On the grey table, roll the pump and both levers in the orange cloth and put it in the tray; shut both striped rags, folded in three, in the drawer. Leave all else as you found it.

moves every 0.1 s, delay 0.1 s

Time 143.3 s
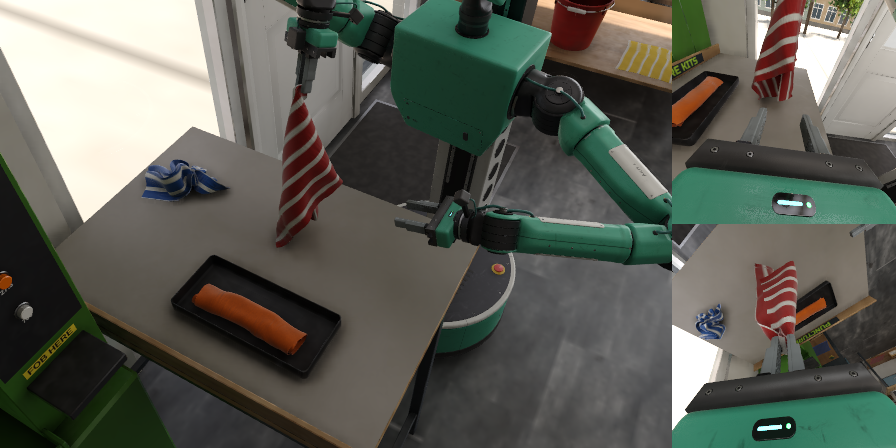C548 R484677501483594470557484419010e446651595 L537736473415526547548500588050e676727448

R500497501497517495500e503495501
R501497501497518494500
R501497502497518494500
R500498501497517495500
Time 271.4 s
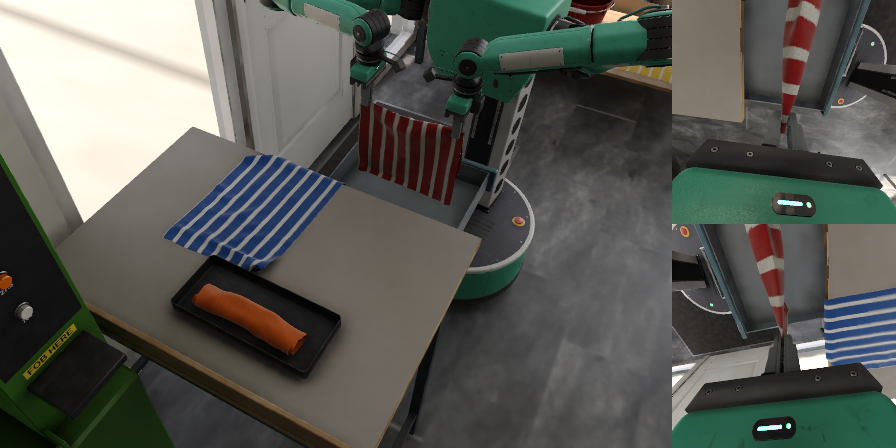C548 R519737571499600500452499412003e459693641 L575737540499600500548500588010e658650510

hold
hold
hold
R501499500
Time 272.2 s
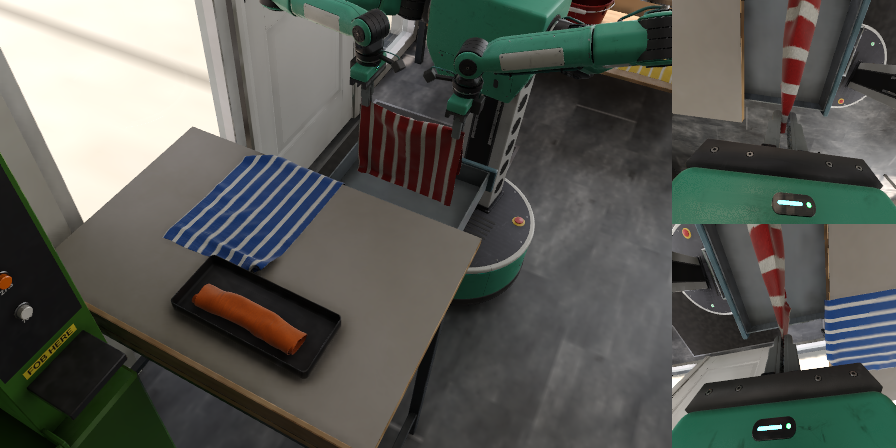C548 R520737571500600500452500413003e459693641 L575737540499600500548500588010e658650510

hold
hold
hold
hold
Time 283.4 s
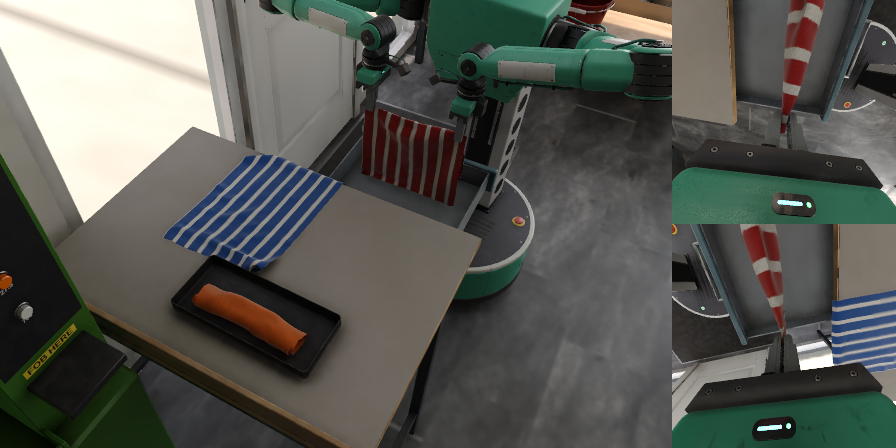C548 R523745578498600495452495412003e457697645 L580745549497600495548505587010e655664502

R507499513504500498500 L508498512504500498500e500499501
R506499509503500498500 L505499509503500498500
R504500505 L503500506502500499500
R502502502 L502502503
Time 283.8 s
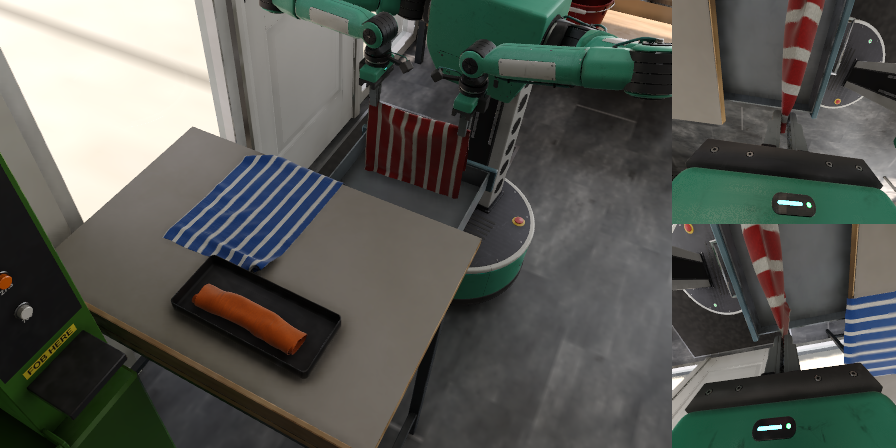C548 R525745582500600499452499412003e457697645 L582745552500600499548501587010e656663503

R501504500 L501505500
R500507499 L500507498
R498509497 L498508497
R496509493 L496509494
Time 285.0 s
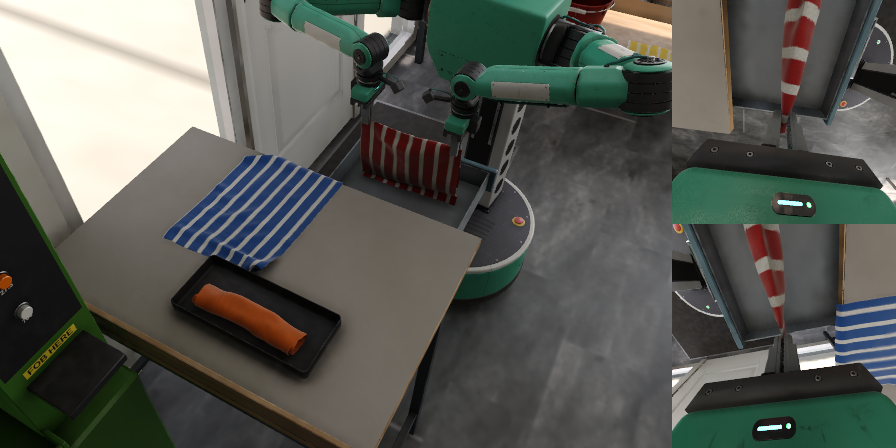C548 R520753573500600500452500412003e457701642 L577753542500600500548500587010e654670499

hold
hold
hold
hold
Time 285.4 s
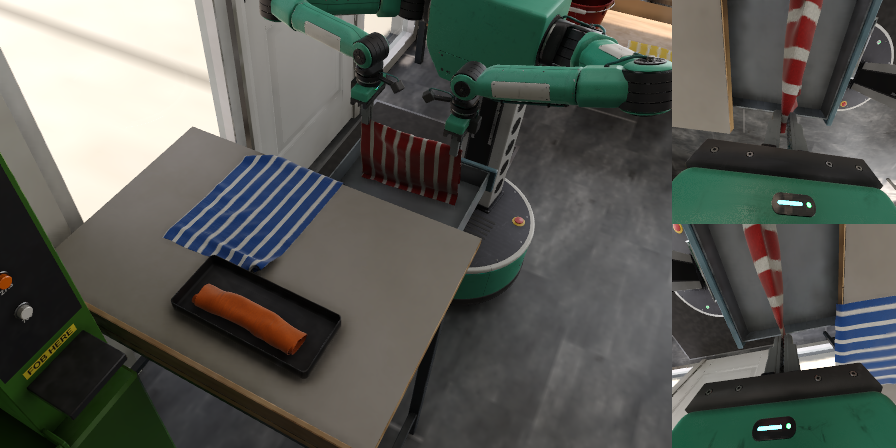C548 R520753573500600499452499412003e457701642 L577753543500600500548500587010e654670499

hold
hold
hold
hold
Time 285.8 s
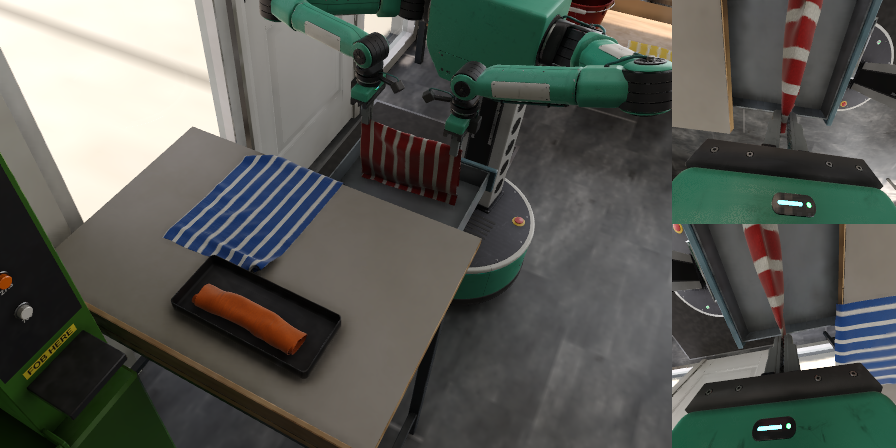C548 R520753573500600499452499412003e457701642 L577753543500600500548500587010e654670499

hold
hold
hold
hold
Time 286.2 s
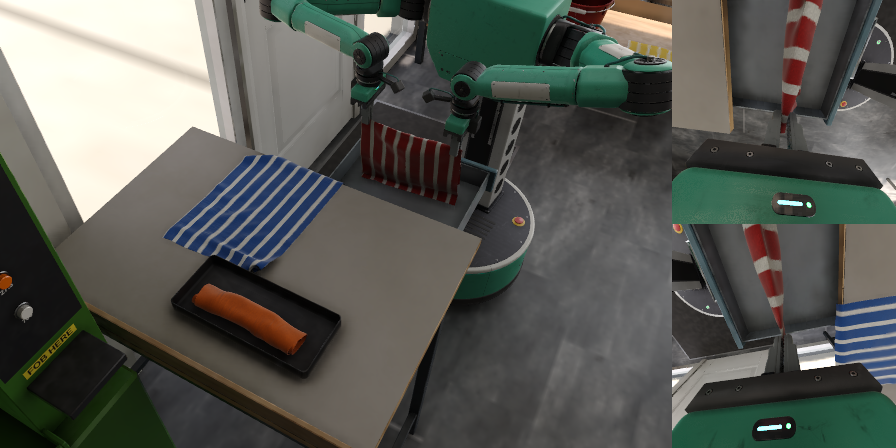C548 R520753573500600499452499412003e457701642 L577753543500600500548500587010e654670499

hold
hold
R503492503502500500500 L502492504501500499500
R504484507503500499500 L504484507502500499500
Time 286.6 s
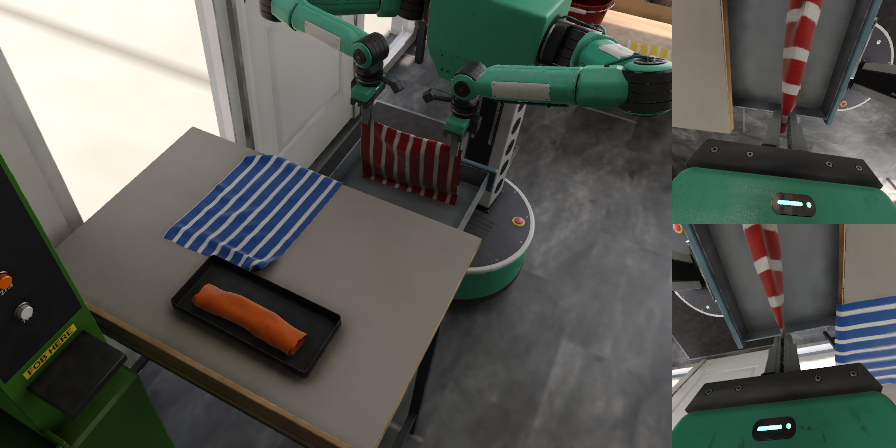C548 R520753573500600500452500412003e457701642 L577753543500600500548500587010e654670499

R506481509503500498500 L506481509503500499500
R507483512503500498500 L507483512503500498500e504492503
R508488514503500498500 L508488515504500497500
R509493517504500498500 L509493517504500498500
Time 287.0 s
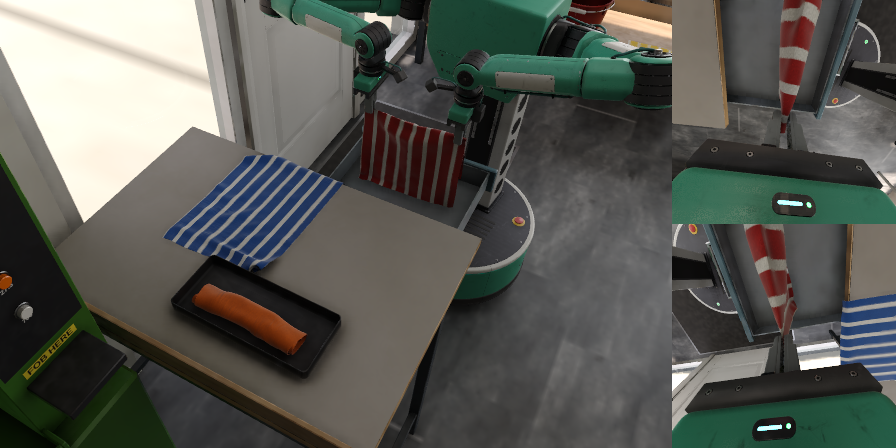C548 R523746578503600505452506412003e458698643 L580746548503600505548494587010e656667501

R511496520504500498500 L511496520504500498500
R512497521504500498500 L512497521504500498500
R511497520504500498500 L512497520503500498500
R510498518503501498500e500498504 L510498519503500498500
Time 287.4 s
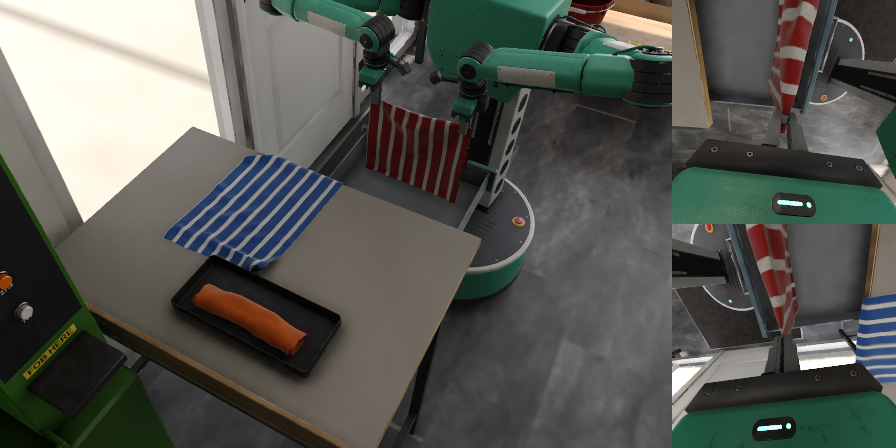C548 R527744586506599511452512413003e457698644 L584744556506599510548488587010e656666501

R509500515502500499500e500497503 L508500516
R507501513502500499500 L507501513502500499500
R506501510 L506501509
R505501508 L504501507501500500500
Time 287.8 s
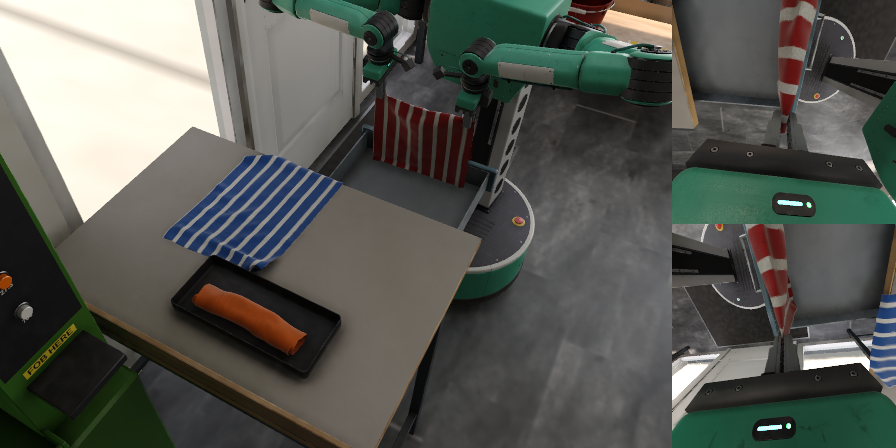C548 R530745591507599513452515413003e457697646 L587745562507599513548485587010e655666501

hold
L501500502
hold
hold
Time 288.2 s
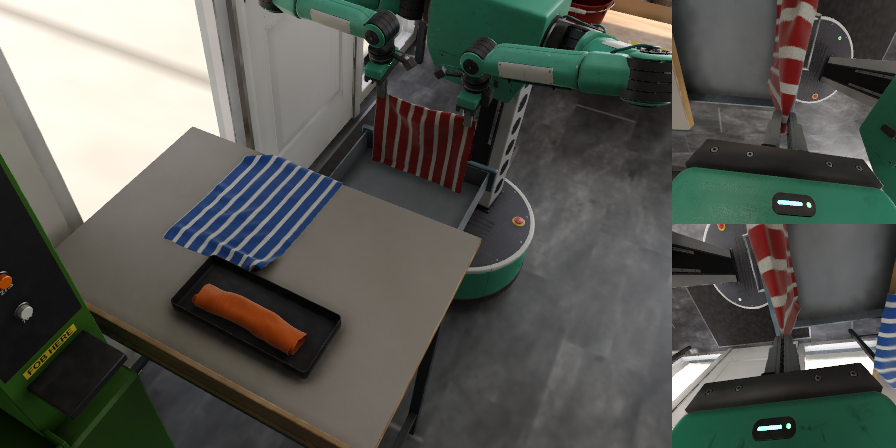C548 R531745592507599513452515413003e457697646 L587745563507599514548485586010e654666501

hold
hold
hold
hold
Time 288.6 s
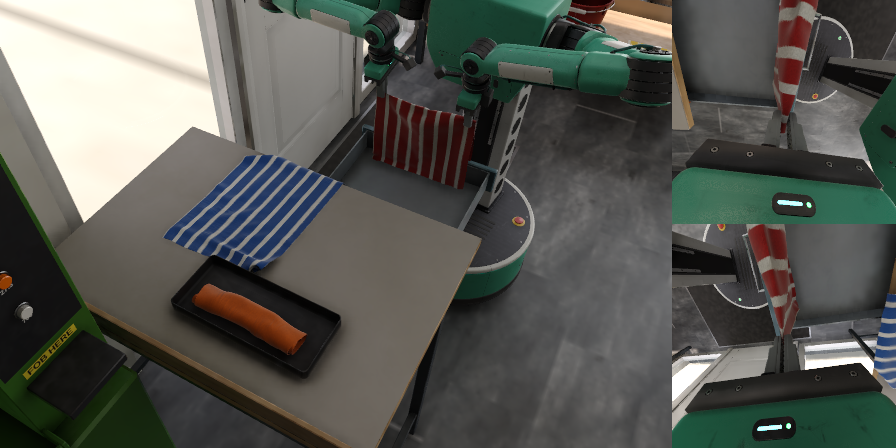C548 R531745592507599513452515414003e457697646 L587745563507599514548485586010e654666501

hold
hold
hold
hold
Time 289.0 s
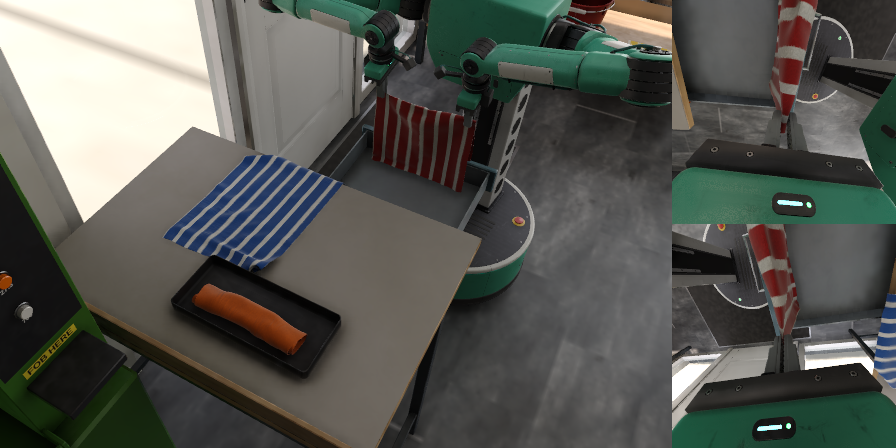C548 R531745592507599513452515414003e457697646 L587745563507599514548485586010e654666501

hold
hold
hold
hold
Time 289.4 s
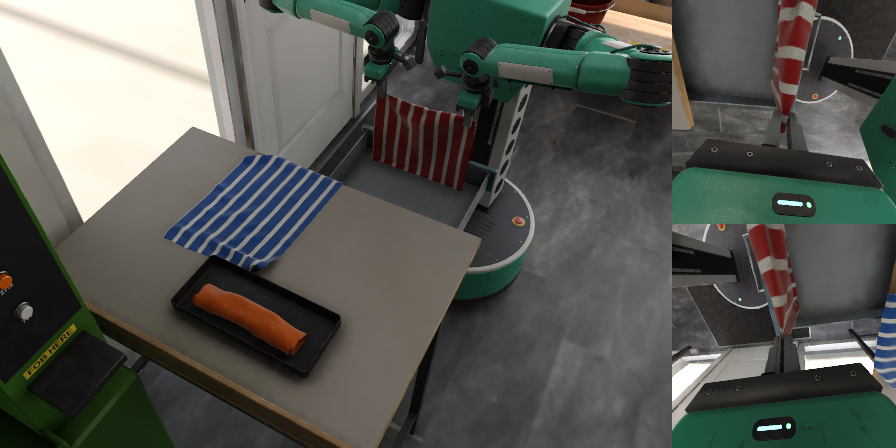C548 R531745592507599513452515414003e457697646 L587745563507599514548485586010e654666501

hold
hold
hold
hold
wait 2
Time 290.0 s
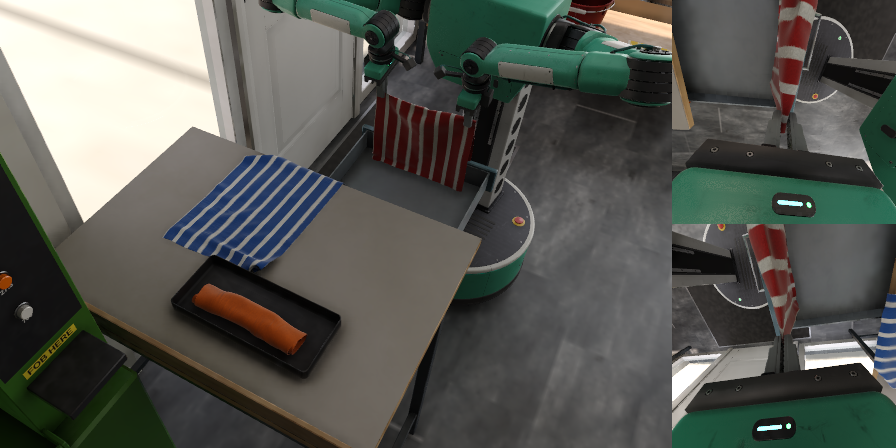C548 R531745592507599513452515414003e457697646 L587745563507599514548485586010e654666501

hold
R500502500 L501502499e500499501
R500506498 L500506498
R499507497 L498508497
R498507495 L497508496
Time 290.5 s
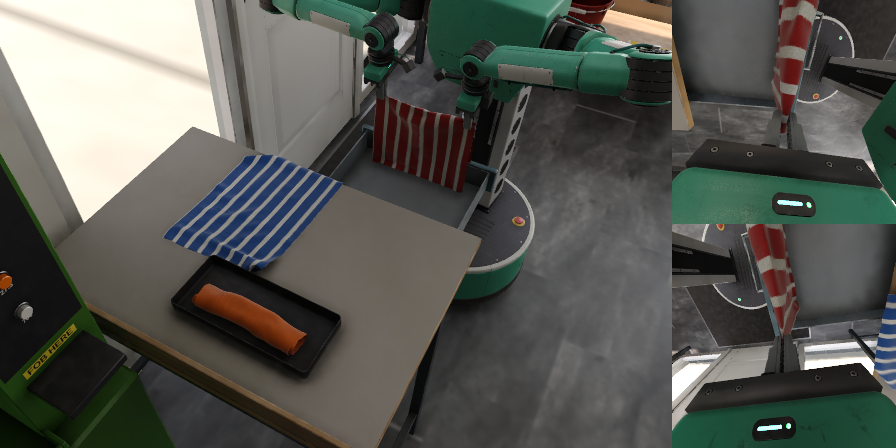C548 R531747592507599513452515414003e457698646 L587747562507599513548485586010e654666501

R497506493 L497506493
R496505491499500501500 L496504491499500501500
R494503488498500502500 L495503488497500501500
R493502486497500502500 L493502486496500502500
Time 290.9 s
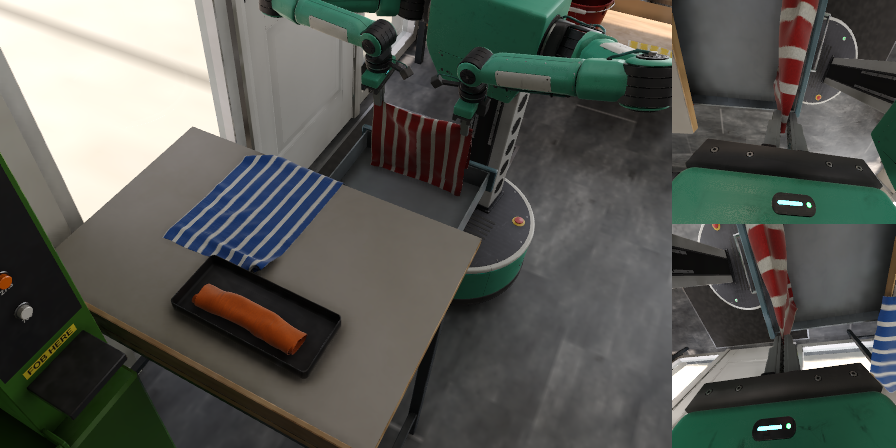C548 R529750588507599512452514413003e457700645 L585749558507599513548486587010e654668500

R492502485496500502500 L492502484496500502500
R492502484496500502500 L492503484497500502500
R492503484496500502500 L492503484496500502500
R492503484496500502500 L492503484496500502500e500499500
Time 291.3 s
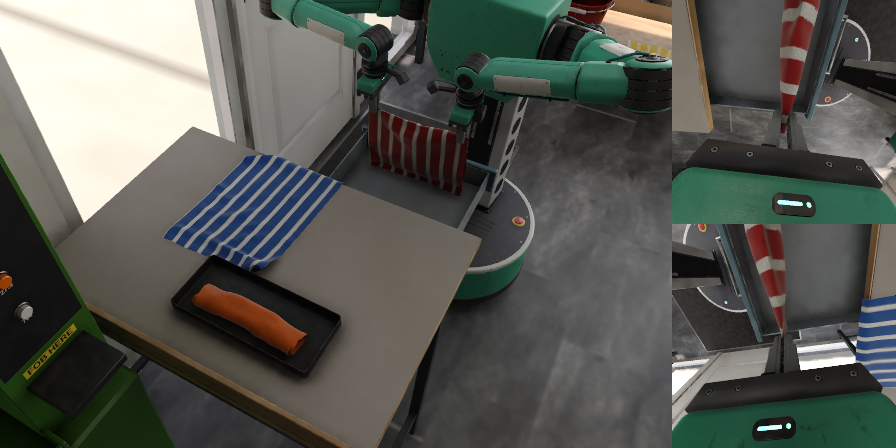C548 R524751580504600507452508413003e457701643 L581751550504600507548492587010e654669500

R491503483496500502500e501499496 L492502484496500503500
R492502484496500502500 L492502484496500503500
R493501486496500502500 L493502486496500502500
R495501490497500502500 L495502489497500501500
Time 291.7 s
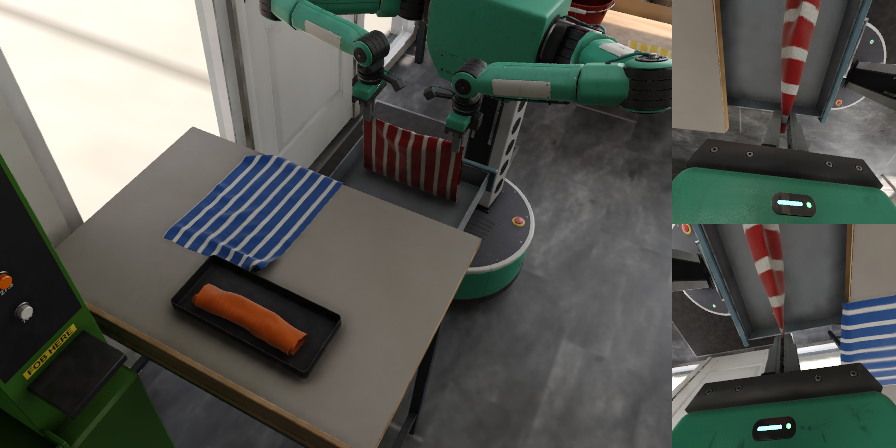C548 R521752574501600502451502413003e457701642 L578752544501600502548498587010e654669500

R497501495 L497500495
hold
hold
hold
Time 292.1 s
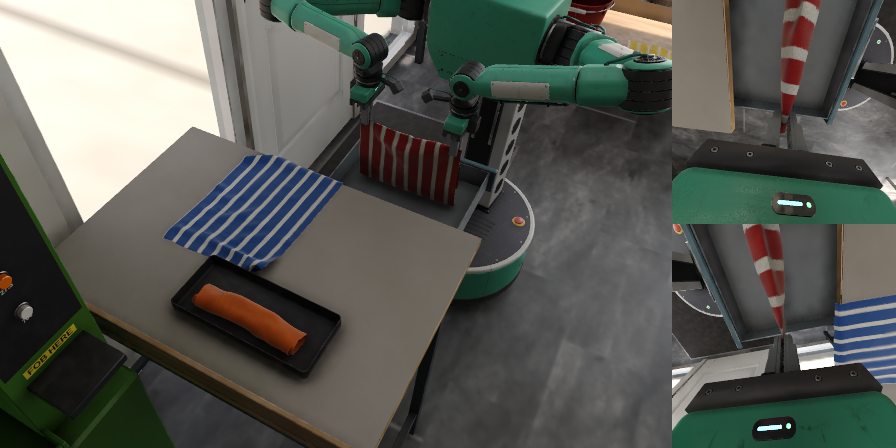C548 R520753572500600500451500413003e458701641 L576753542500600500548500587010e654669500

L501500500
hold
hold
hold
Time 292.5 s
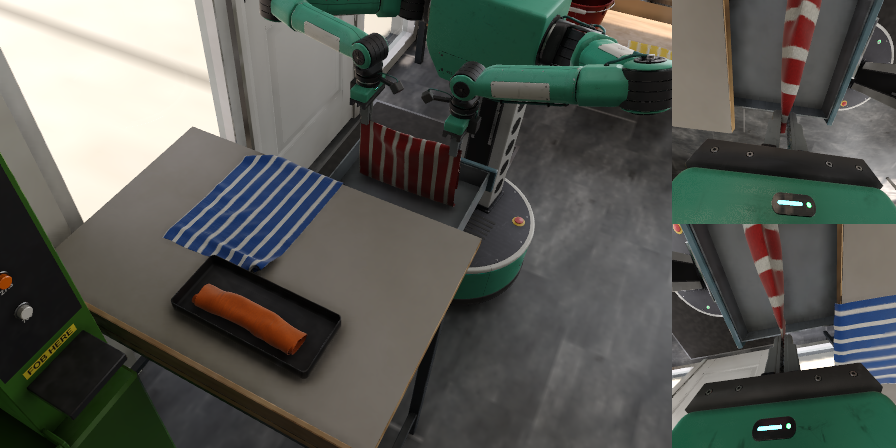C548 R520753572500600500451500413003e458701641 L576753542500600500548500587010e654669500

hold
hold
hold
hold
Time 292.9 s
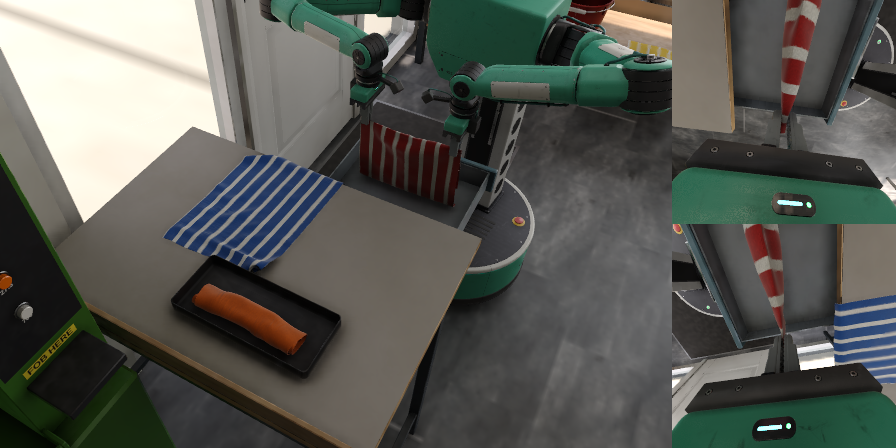C548 R520753572500600500451500413003e458701641 L576753542500600500548500587010e654669500

hold
R498506495 L498506496
R495514489 L495514491
R492519484 L493519486
R490520482 L492521484
